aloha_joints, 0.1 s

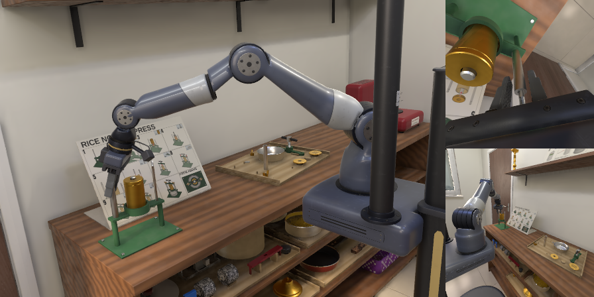R joints -48 64 40 -1 56 4, 536 528 175, 24 24 -94, -70 71 0, 30. Torso joints 573. Base. Camera -468 1009 597, 71 -64 -29, -68 -73 -7
[-0.843, 1.113, 0.698, -0.026, 0.982, 0.074, 0.27, 0.573, 0.000, 0.000, 0.000]

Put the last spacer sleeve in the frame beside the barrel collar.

[-0.843, 1.099, 0.689, -0.026, 1.005, 0.073, 0.27, 0.573, 0.000, 0.000, 0.000]
